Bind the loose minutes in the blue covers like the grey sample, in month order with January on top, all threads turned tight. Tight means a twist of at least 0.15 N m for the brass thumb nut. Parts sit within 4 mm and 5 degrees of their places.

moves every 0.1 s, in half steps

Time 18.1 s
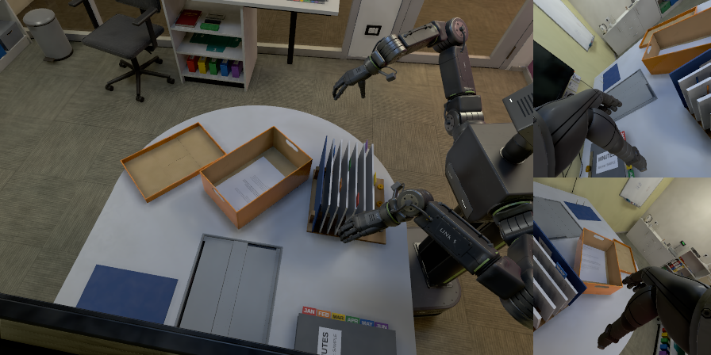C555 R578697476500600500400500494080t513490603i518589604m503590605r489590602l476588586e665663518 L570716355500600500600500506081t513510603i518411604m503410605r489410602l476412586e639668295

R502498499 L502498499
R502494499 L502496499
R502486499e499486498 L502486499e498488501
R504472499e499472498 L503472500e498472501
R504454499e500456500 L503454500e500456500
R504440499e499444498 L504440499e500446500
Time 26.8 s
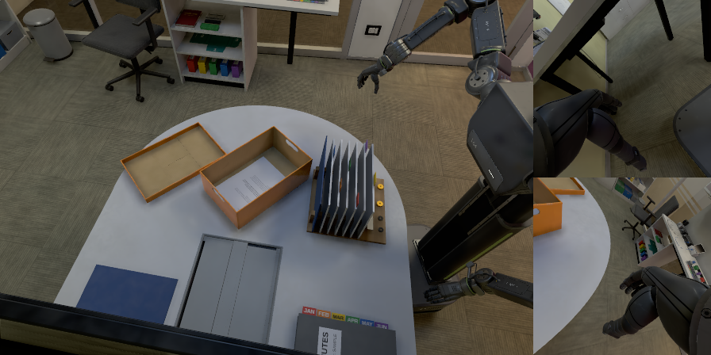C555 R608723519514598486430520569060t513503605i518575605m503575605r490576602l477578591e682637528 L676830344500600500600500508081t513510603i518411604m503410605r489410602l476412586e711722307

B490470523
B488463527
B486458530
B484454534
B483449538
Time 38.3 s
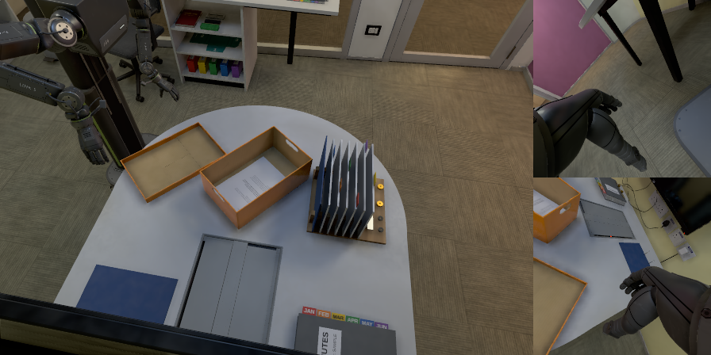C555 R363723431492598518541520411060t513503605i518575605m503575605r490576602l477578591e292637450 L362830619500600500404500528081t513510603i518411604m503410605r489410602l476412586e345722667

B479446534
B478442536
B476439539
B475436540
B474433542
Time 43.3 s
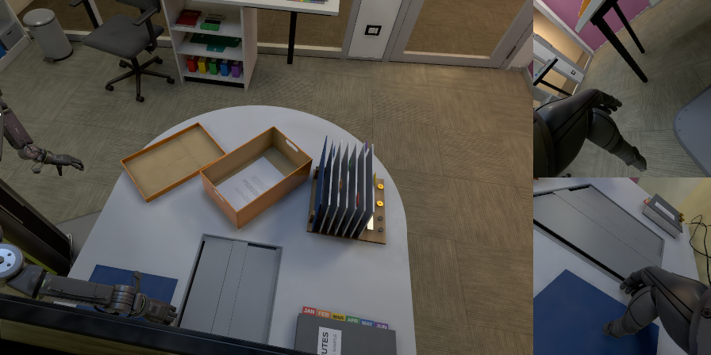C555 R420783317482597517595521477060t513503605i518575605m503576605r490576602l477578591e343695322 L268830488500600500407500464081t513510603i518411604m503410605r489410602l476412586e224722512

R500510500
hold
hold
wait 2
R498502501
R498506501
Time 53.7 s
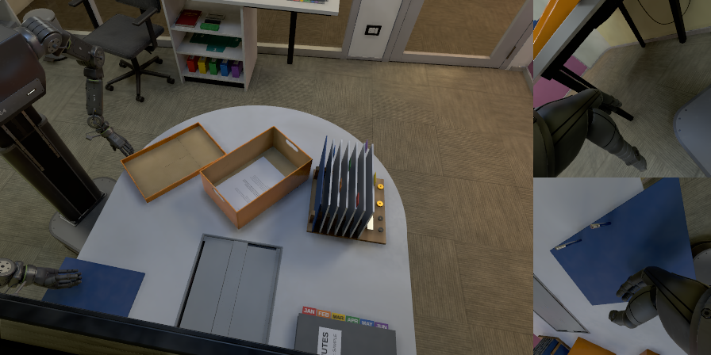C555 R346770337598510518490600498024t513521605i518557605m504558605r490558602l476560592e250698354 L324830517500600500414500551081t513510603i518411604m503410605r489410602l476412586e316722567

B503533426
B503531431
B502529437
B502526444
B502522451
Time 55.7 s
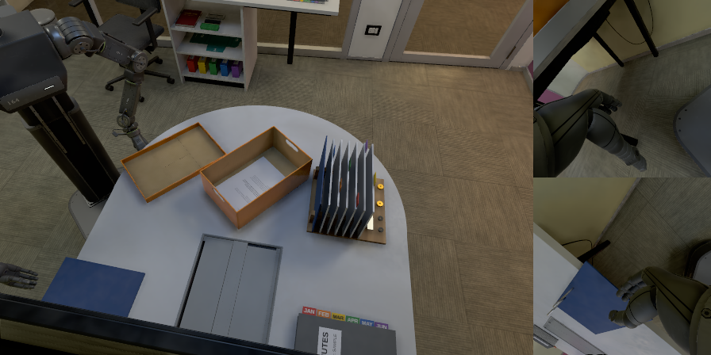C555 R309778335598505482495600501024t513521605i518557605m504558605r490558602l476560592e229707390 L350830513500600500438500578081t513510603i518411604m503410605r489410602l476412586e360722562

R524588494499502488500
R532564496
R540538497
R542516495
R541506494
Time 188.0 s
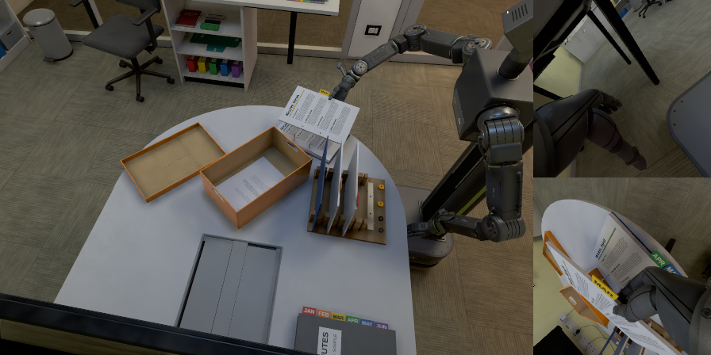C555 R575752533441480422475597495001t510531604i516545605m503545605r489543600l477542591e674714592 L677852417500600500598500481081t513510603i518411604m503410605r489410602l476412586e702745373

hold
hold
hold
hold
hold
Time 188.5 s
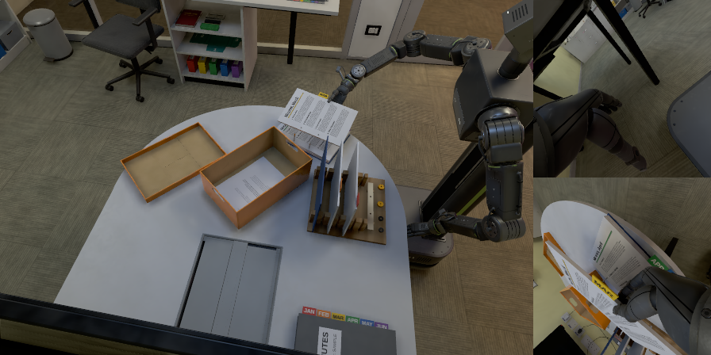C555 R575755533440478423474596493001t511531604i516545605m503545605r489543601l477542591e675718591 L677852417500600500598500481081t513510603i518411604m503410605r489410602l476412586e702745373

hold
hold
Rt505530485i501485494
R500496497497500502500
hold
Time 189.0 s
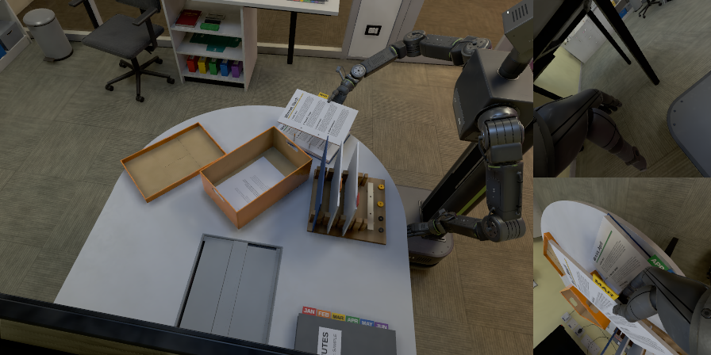C555 R575755533440478423474596493001t511531604i514545605m503545605r490542600l477542591e675718591 L677852417500600500598500481081t513510603i518411604m503410605r489410602l476412586e702745373

Ri503483492
hold
hold
R502504496502506499500i501485493
R502510493505514496500
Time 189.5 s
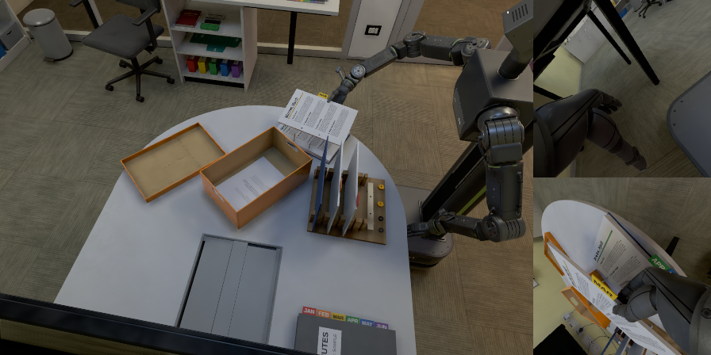C555 R575756533440478423473596493001t512531605i517545605m503545605r490542600l477542591e675719591 L677852417500600500598500481081t513510603i518411604m503410605r489410602l476412586e702745373

R501518492506520495500i499487494
R501524489508524494500i496492496
R501532492508522497500i497490495r501496498
R501534494506518498500i499485493m501489494
R502528496
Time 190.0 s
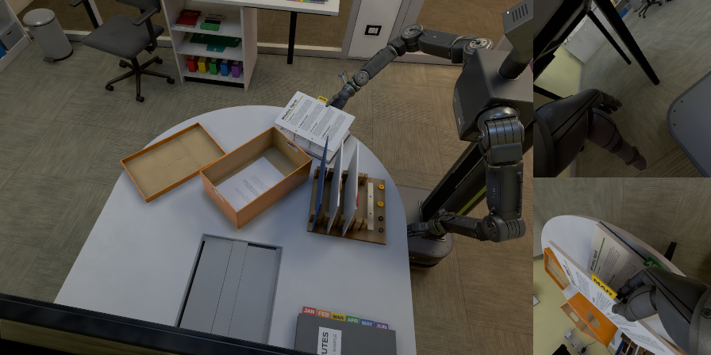C555 R574761532429484431476597501001t513531605i519546605m503545605r490543600l477542591e670711591 L677852417500600500598500481081t513510603i518411604m503410605r489410602l476412586e702745373

Ri497487494r500498499
Ri496489495
Ri497487495
Ri500484493
hold
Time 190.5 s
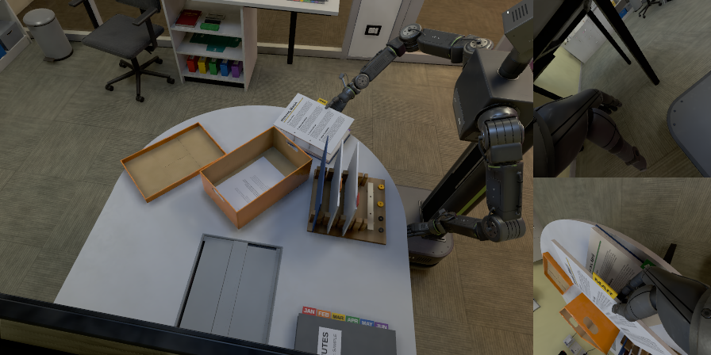C555 R574764532428485433477597503001t512532604i515546605m503545605r490542600l477542591e669711590 L677852417500600500598500481081t513510603i518411604m503410605r489410602l476412586e702745373

Ri501483492
R503498498500498503500t502529485i503482491
R503498498501498504500t501529485i502482492m501488494r500500501
R503500498502498503500i500484493
R502498499504498502500
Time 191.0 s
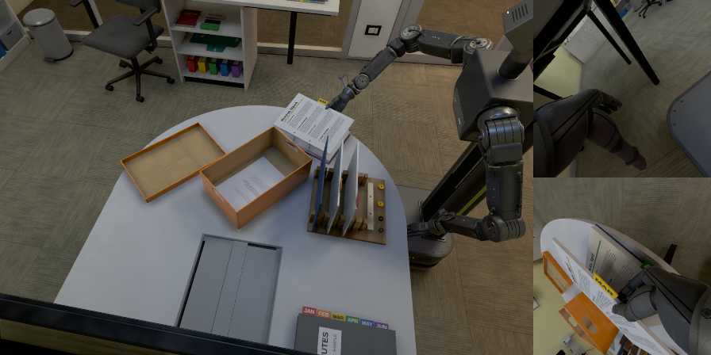C555 R574764531428485432476597503001t512532604i517546605m501544605r490542601l477542591e669712590 L677852417500600500598500481081t513510603i518411604m503410605r489410602l476412586e702745373

R500498497506498501500r501498499
R502498499504500499500i498486494
R503496500504500499500
R504496502
R505496504502500499500i500483492m503489493
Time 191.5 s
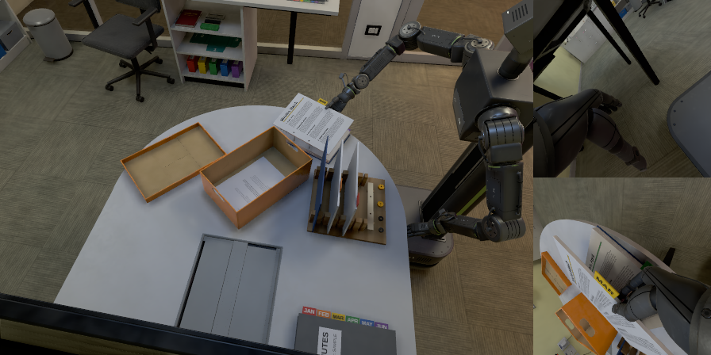C555 R574764532429488431477597507001t513532604i516546605m501544605r490542601l477542591e667708590 L677852417500600500598500481081t513510603i518411604m503410605r489410602l476412586e702745373

hold
R504496502502500499500
Rt500529485m499489495
R503496500
hold
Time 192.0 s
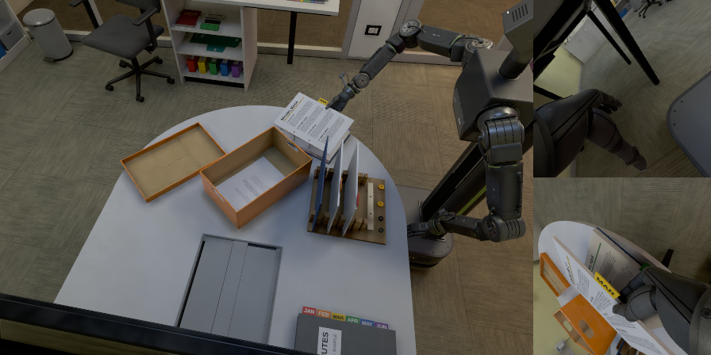C555 R575764532429490431478597508001t511532604i515546605m502545605r490542601l477542591e666706590 L677852417500600500598500481081t513510603i518411604m503410605r489410602l476412586e702745373

Rm502489494
hold
hold
hold
Ri501486493m497489494
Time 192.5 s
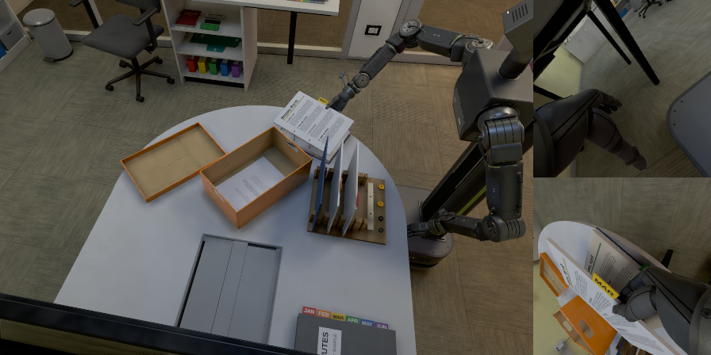C555 R575764532429490431478597508001t512531605i516545605m507545605r490542601l477542591e666706590 L677852417500600500598500481081t513510603i518411604m503410605r489410602l476412586e702745373

hold
R504498499
Rt503529485i502482491m502489494r500498499
hold
Ri501484493
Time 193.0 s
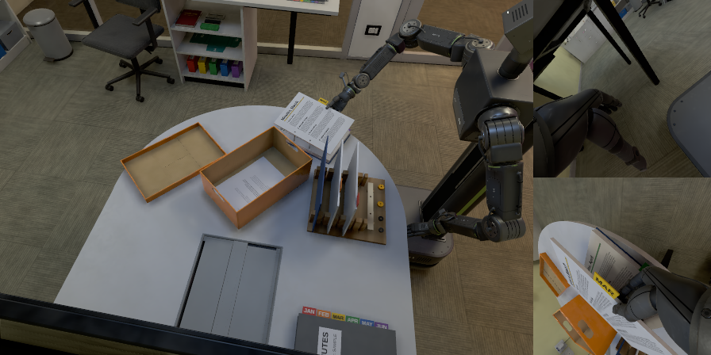C555 R575764532429490431478597508001t512531605i518545605m504545605r490542601l477542591e666706590 L677852417500600500598500481081t513510603i518411604m503410605r489410602l476412586e702745373

Ri498489495
Ri498490496
hold
R502498499500500500500i499487494m499489494
R500494497498500497500
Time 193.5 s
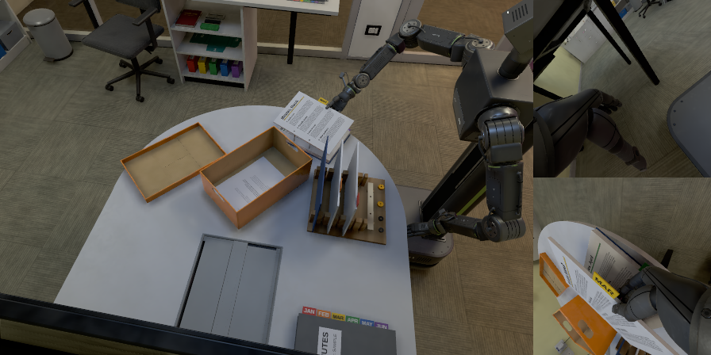C555 R575764532429490431478597508001t512532604i519546605m504545605r490542601l477542591e666706590 L677852417500600500598500481081t513510603i518411604m503410605r489410602l476412586e702745373

R500492497495498494500
R499488496493496491500
R499488496491496489500
R499490496
R500492497495498496500
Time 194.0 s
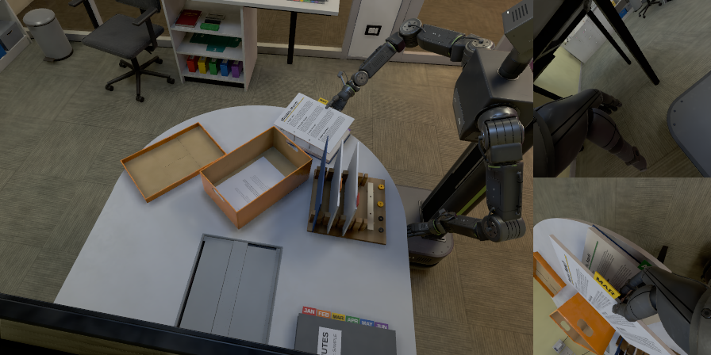C555 R574763532429492430484599504001t512532604i518546605m501544605r490542601l477542591e666705590 L677852417500600500598500481081t513510603i518411604m503410605r489410602l476412586e702745373

hold
hold
hold
hold
R501500494501496507500
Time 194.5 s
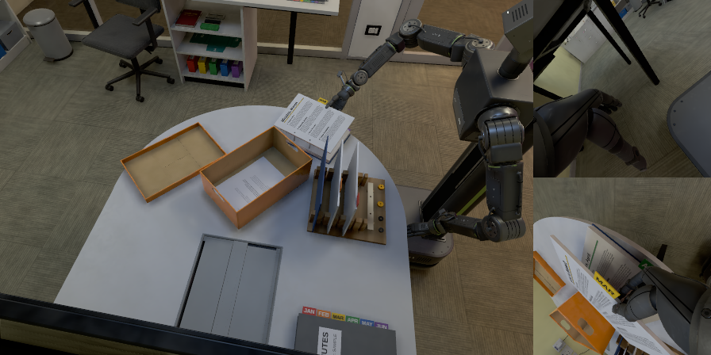C555 R574763532430491430485599503001t512532604i518546605m501544605r490542601l477542591e666706591 L677852417500600500598500481081t513510603i518411604m503410605r489410602l476412586e702745373

R501504494501494512500
R502506496503494510500
R502504499505496506500m503489494r500497498
R500500497504498502500
R503498498504500499500
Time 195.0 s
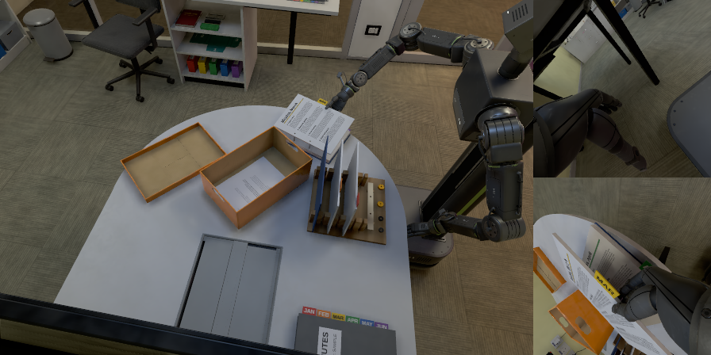C555 R574764531432490427481598505001t513532604i518546605m504545605r490541600l477542591e668709590 L677852417500600500598500481081t513510603i518411604m503410605r489410602l476412586e702745373

R502498499504500499500
R503496500i499487495m499489495r500499500
R504498502
R505498504502500499500
R505498504
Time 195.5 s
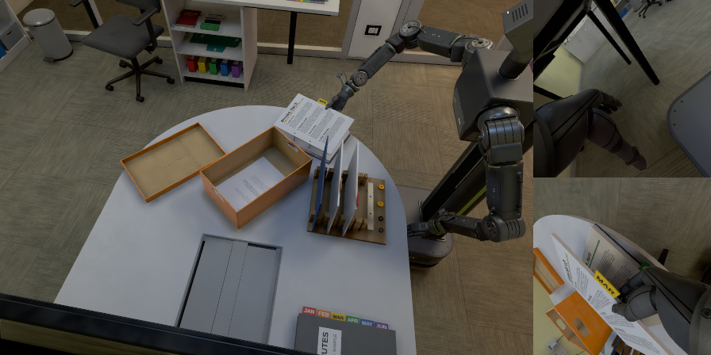C555 R575764532432493427482598507001t513532604i519547605m504545605r489541600l477542591e666707590 L677852417500600500598500481081t513510603i518411604m503410605r489410602l476412586e702745373

R504496502502500499500t500528486m500489494r501497499
hold
hold
Rt500528485m503489493r501497498
hold
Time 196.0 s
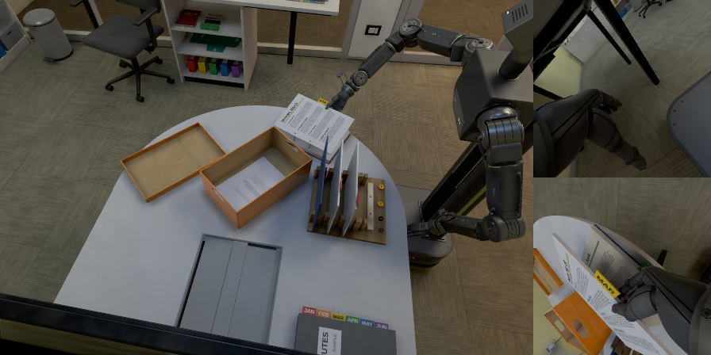C555 R575764532432494427482598508001t513532604i519547605m502544605r490541600l477542591e666705590 L677852417500600500598500481081t513510603i518411604m503410605r489410602l476412586e702745373

hold
Ri498488495m498490495r500498499
hold
R502492499498500504500
R502488496495498506500
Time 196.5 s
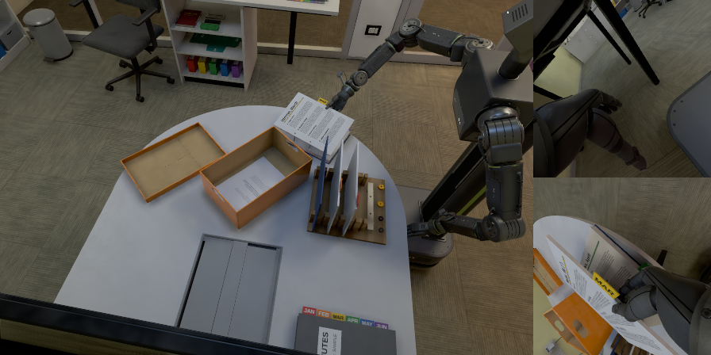C555 R575764532432494427482598508001t513532604i519546605m505545605r490542600l477542591e666705590 L677852417500600500598500481081t513510603i518411604m503410605r489410602l476412586e702745373

R502488496
R503492498
hold
hold
hold
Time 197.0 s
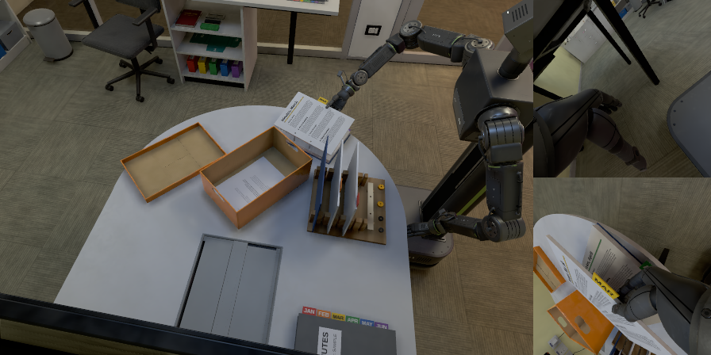C555 R575763532433491426480598507001t513531604i519546605m505545605r490542600l477542591e667707591 L677852417500600500598500481081t513510603i518411604m503410605r489410602l476412586e702745373

R501500494491502502500
R501504494487502503500
hold
R502504496494502499500
R500500497499500498500
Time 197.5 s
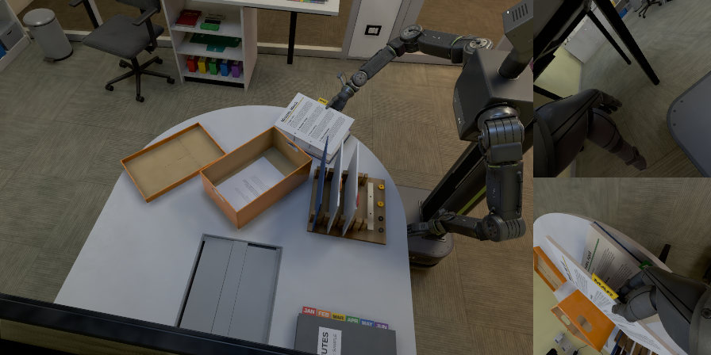C555 R575764532432488428481598502002t513531604i519546605m505545605r490542600l477542591e669712590 L677852417500600500598500481081t513510603i518411604m503410605r489410602l476412586e702745373

R500498497503500498500
Rt501529485m499489494r501496498
R503496498502500499500
R504496499502500499500
R506496501m503489494
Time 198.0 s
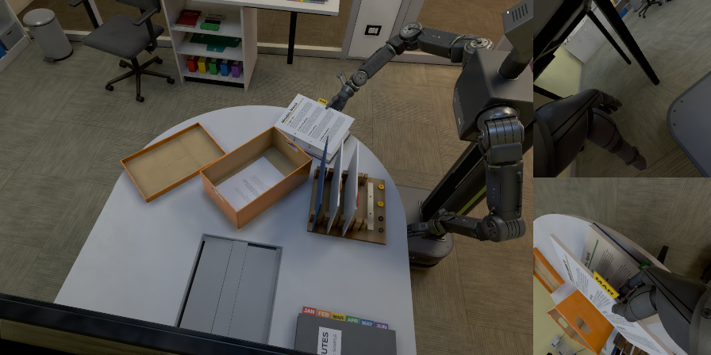C555 R575764532432491427482598504001t513532604i519546605m501544604r490541600l477542591e668709590 L677852417500600500598500481081t513510603i518411604m503410605r489410602l476412586e702745373

hold
R504496502500500500500
R504498502m500490495r500497498
R504498502
hold
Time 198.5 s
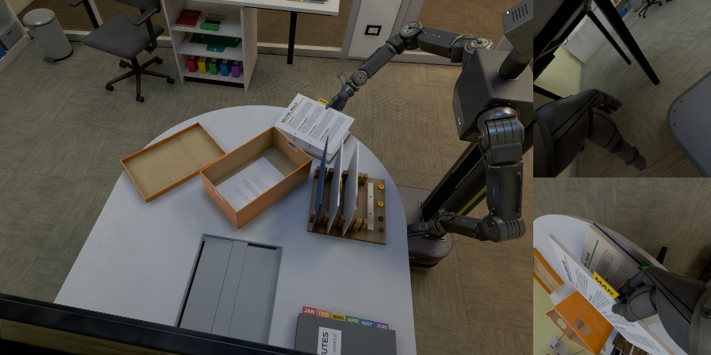C555 R575764532432492427483598505001t513532604i519546605m502544605r490541600l477542591e668708591 L677852417500600500598500481081t513510603i518411604m503410605r489410602l476412586e702745373

Rm502489494
hold
hold
R505496496510496487500t499515494i499493497m502494497r500499499
R505498494519494475500t500501500i500499500m501500500r500500501
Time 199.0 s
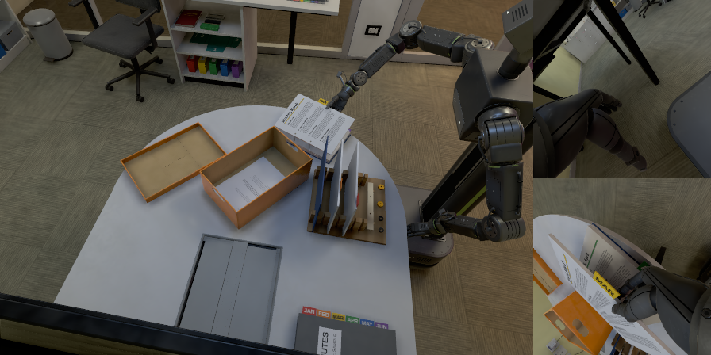C555 R575764532432495427486599507001t513531604i519546605m502544605r489542600l477542591e667707590 L677852417500600500598500481081t513510603i518411604m503410605r489410602l476412586e702745373

R501508494529492465500t500499500i500501500m500501500r500501500l500501500
R499522496532492460500t500499500i500502500m499502500r500502500l500502500
R495528496535494458500t499498500i500502500m499502500r500502500l500503500
R492528496535494458500t499498500i500503500m499503500r500503500l500504500e429432434
R491524495537494459500t499493500i500508500m500509500r499510501l499510500e436452433
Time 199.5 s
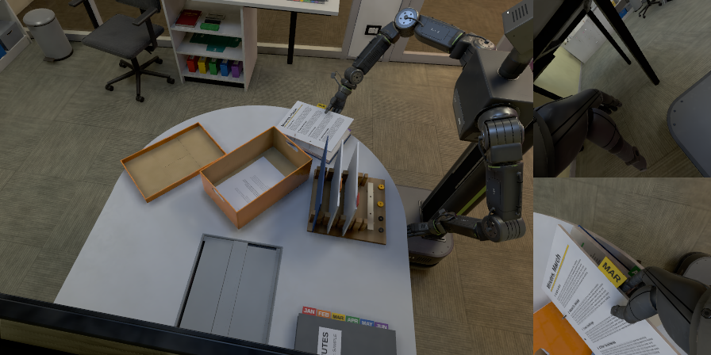C555 R575770530439527425510596526009t513528605i519552606m501548605r489545600l477546591e653688582 L677852417500600500598500481081t513510603i518411604m503410605r489410602l476412586e702745373

R491524495538494461500t500490500i499512499m501512501r499513501l499512501e447472438
R492524493538496461500i499511498m501509500r500511501l500513501e451490439
R492524493538498461500i498507498m502505500r501507501l500509500e457508445
R494520495539498462500e461518447
R495516496537498463500i499500500e465522448
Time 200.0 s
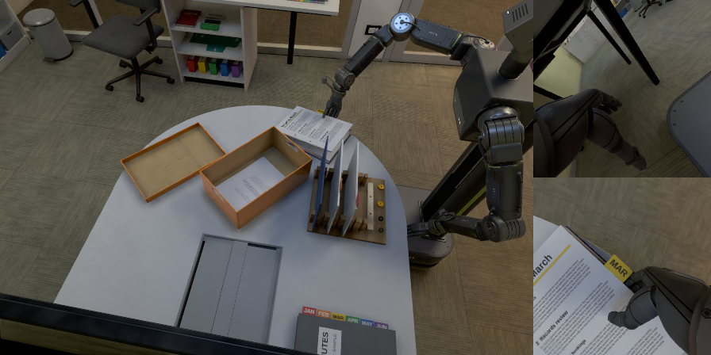C555 R574776529453559434532581549031t513519605i517565604m503559605r489559602l476562592e643686571 L677852417500600500598500481081t513510603i518411604m503410605r489410602l476412586e702745373

R501510502537498466500i500498501e466520450
R505504506536500472500i500496501l501500500e472510454
R514500515530500477500i501496501e481502469
R519498521523500484500e494498489
R518490524t500501500i500498500l500498500e503498508
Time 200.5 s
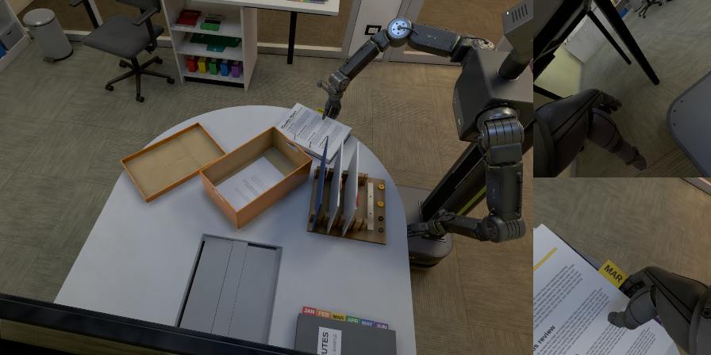C555 R575778532464578449544562565029t513518605i518561605m503559605r489560602l477562591e639688563 L677852417500600500598500481081t513510603i518411604m503410605r489410602l476412586e702745373

R516482521l500499500e510498520
R511462514498500501500m501500500e518486529
R507444509492500506500e524474537
R506428505486500508500e529460541
R505422504485500509500
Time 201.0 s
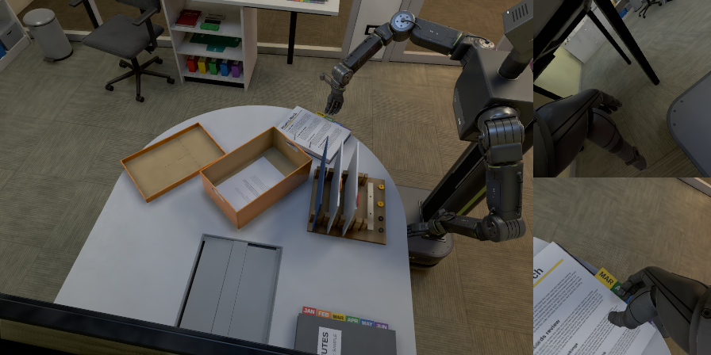C555 R577769534463576447543565563028t513519605i517560605m504560605r489560602l477562591e642685569 L677852417500600500598500481081t513510603i518411604m503410605r489410602l476412586e702745374

R505430504486500508500
R504444502491500507500
R503464500494500505500
hold
R502490499
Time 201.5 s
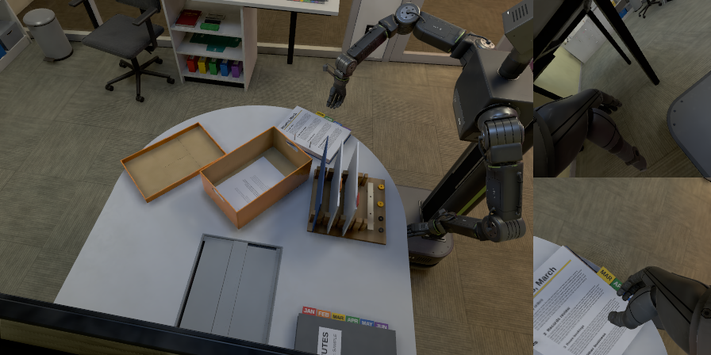C555 R577760534460572443540570559028t513519605i517560605m504560605r489560602l477562591e646680574 L677852417500600500598500481081t513510603i518411604m503410605r489410602l476412586e702745373

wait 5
R501500502
hold
R501500502
R501500502
hold
hold
R503498498504492502500t500506500i500496500m500495500r500495500l500495500
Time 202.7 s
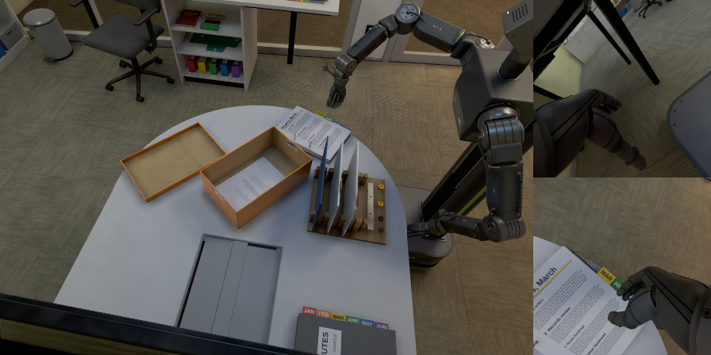C555 R577760535460571443540570559028t513519605i517560605m504560605r489560602l477562591e646680574 L677852417500600500598500481081t513510603i518411604m503410605r489410602l476412586e702745373

R504496495508482501500
R503492490517472502500t500506500i500496500m500495500r500495500l500495500
R501490489521464501500t500505500i500496500m500495500r500495500l500495500
R502488486524460502500i500496500
R501488484524456504500t500502499i500499500m500499500
